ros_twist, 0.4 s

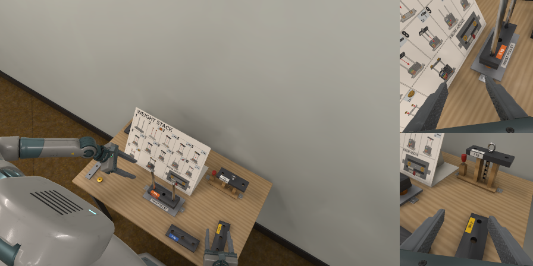R 433 -200 834, 75 39 -54, 44 -90 -3, 82. L 469 288 865, 35 -51 -79, -82 -57 0, 72. Base. Camera 81 -188 2047, 52 22 -83, 51 -85 9

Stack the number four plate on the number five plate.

right_twist: {linear: {x: -0.038, y: -0.053, z: -0.054}, angular: {x: -0.14, y: 0.22, z: -0.45}}
right_gripper: {position: 0.082}
left_twist: {linear: {x: 0.000, y: 0.000, z: 0.000}, angular: {x: 0.00, y: 0.00, z: 0.00}}
left_gripper: {position: 0.072}
cmd_vel: {linear: {x: 0.000, y: 0.000}, angular: {z: 0.000}}
